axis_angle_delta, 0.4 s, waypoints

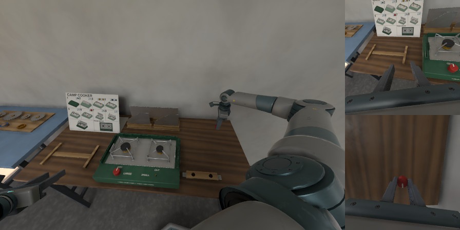R 475 -653 88, 0 -1 -100, 70 -72 1, 32. L 579 275 195, 72 -26 -65, -34 -94 0, 52. Base. Head -32 40. Camera 126 -46 718, 65 -40 -65, -52 -85 0

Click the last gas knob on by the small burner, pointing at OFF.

right position: -2.1 16.2 3.5; rotation: 0.02 0.02 1.00 26.8; gripper: 0.0
left position: 0.0 0.0 0.0
base: 0.0 0.0 0.0
